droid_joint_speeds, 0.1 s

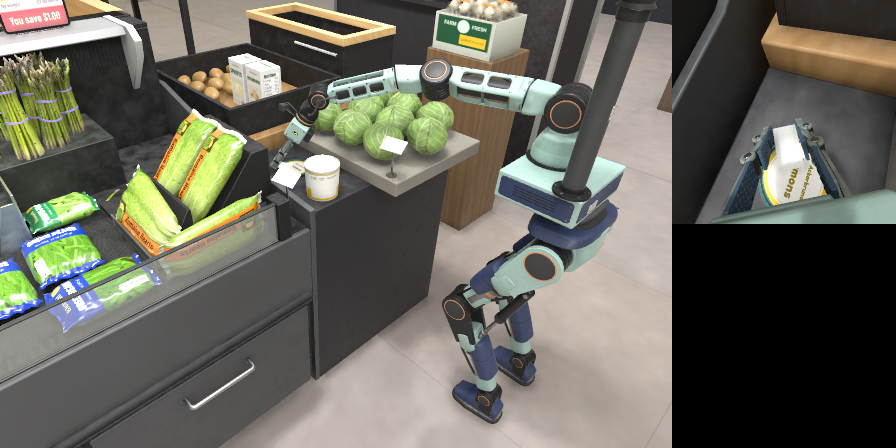R joints -13 85 55 35 116 -43 11, 773 400 829, 44 30 -84, 56 -83 0, 39. Torso joints 353. Camera -410 1216 1584, 60 -55 -58, -67 -74 0

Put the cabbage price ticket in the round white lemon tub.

[0.01, -0.07, 0.02, 0.03, 0.01, -0.05, 0.01, 0.74, 0.000]
